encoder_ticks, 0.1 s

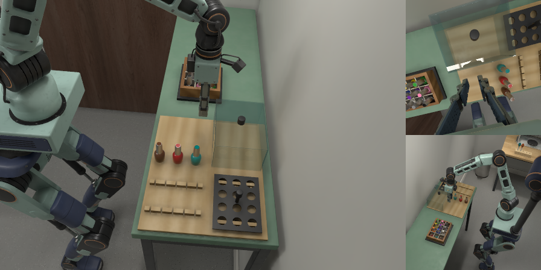R joints 30 26 43 104 -20 58 21, 498 34 135, 1 0 -100, -1 -100 0, 27. Torso joints 333. Camera 482 -634 779, 2 65 -76, 100 5 7
2387,2343,2536,3228,1816,2707,2292,27,333

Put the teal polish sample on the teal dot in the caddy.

2450,2331,2523,3239,1825,2702,2216,27,333
